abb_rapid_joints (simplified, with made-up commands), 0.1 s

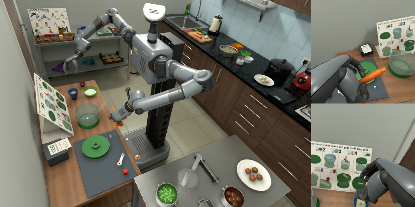R joints 45 105 -61 116 -100 24 -115, 529 -277 1053, 16 46 -87, 95 -32 1, 32, tips 17 23 124, 26 71 125, 6 71 125, -15 71 121. L joints 89 122 -113 133 -90 28 -137, 399 257 1036, -7 -42 -90, -98 -16 15, 5, tips 18 -28 108, 25 -54 109, 6 -45 63, -14 -43 56. Torso joints 732. Base. Camera 697 1022 1892, -45 -60 -66, -86 50 12
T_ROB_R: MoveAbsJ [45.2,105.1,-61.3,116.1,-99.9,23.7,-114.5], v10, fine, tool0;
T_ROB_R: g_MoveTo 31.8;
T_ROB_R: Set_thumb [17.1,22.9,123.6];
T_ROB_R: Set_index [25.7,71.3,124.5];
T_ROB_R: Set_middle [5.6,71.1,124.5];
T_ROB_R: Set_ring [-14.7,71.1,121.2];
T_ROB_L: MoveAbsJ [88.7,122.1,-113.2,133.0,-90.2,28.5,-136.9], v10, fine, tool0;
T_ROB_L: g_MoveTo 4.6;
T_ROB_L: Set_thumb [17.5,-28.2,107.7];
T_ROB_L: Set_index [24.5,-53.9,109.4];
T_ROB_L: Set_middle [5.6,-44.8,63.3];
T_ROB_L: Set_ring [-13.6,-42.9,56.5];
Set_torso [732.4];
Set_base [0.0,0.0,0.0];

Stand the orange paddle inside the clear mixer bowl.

T_ROB_R: MoveAbsJ [45.3,104.6,-60.8,117.0,-100.5,23.7,-112.3], v40, fine, tool0;
T_ROB_R: g_MoveTo 32.0;
T_ROB_R: Set_thumb [17.1,22.5,123.7];
T_ROB_R: Set_index [25.6,71.4,124.5];
T_ROB_R: Set_middle [5.6,70.8,124.6];
T_ROB_R: Set_ring [-15.0,71.1,121.2];
T_ROB_L: MoveAbsJ [88.5,113.9,-112.3,131.7,-94.5,23.1,-126.2], v400, fine, tool0;
T_ROB_L: g_MoveTo 0.0;
T_ROB_L: Set_thumb [18.9,-30.3,106.0];
T_ROB_L: Set_index [23.5,-48.2,106.1];
T_ROB_L: Set_ring [-13.5,-42.9,56.4];
